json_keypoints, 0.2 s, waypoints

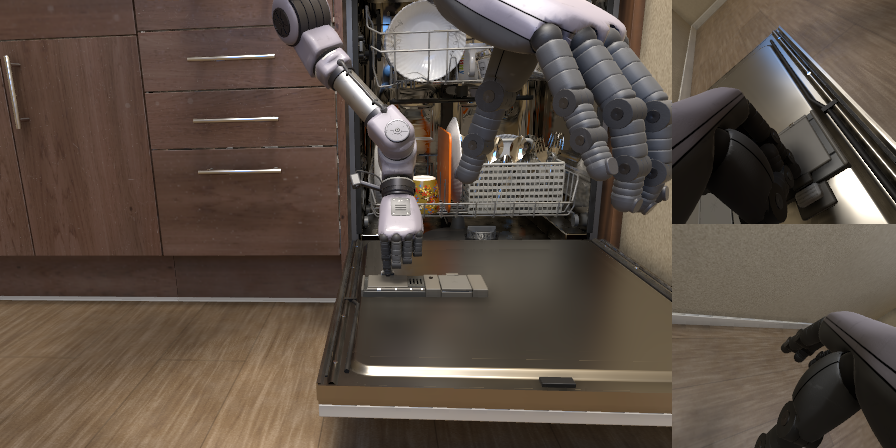R 623 -34 496, 0 0 -100, 100 -1 0, 96, tips 15 -12 123, 26 105 124, 5 106 125, -16 106 122, -40 102 103. L 165 323 228, -5 6 -100, -68 73 7, 0, tips 21 -44 81, 20 -42 123, 5 -43 75, -11 -40 66, -27 -38 59. Base. Camera 782 -356 553, -72 65 -25, 67 74 -3
{"right": {"points": [623.1, -33.8, 615.7, 565.2, -33.3, 495.7, 681.2, -34.3, 495.8], "thumb": [15.0, -12.0, 123.1], "index": [25.9, 105.4, 124.4], "middle": [5.0, 106.3, 125.3], "ring": [-16.1, 106.2, 121.7], "little": [-39.7, 102.0, 103.2]}, "left": {"points": [170.9, 316.5, 347.8, 158.3, 330.6, 228.9, 171.9, 316.0, 227.4], "thumb": [21.2, -43.6, 80.7], "index": [20.0, -42.1, 122.6], "middle": [5.0, -43.0, 74.8], "ring": [-11.3, -39.6, 66.4], "little": [-27.1, -37.9, 59.4]}, "base": [0.0, 0.0, 0.000]}

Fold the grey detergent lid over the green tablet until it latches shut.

{"right": {"points": [622.6, -33.0, 615.6, 564.7, -32.3, 495.6, 680.7, -33.4, 495.6]}, "left": {"points": [168.2, 318.8, 338.3, 155.3, 333.9, 219.5, 168.8, 319.2, 217.9], "thumb": [21.5, -44.2, 81.5], "index": [20.4, -46.7, 124.3], "middle": [5.0, -43.0, 74.7], "ring": [-11.5, -39.3, 67.1], "little": [-26.9, -37.5, 59.5]}, "base": [0.1, 0.1, 0.000]}
